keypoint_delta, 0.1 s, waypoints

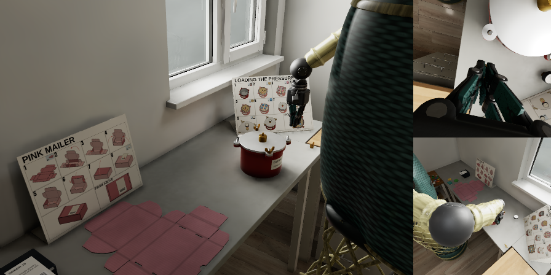R 381 619 1435, 0 100 0, -78 0 62, 3. Base. Camera 810, 0 44 90, 100 0 0

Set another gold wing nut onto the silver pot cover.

R476483461497499501504499496 B500500500
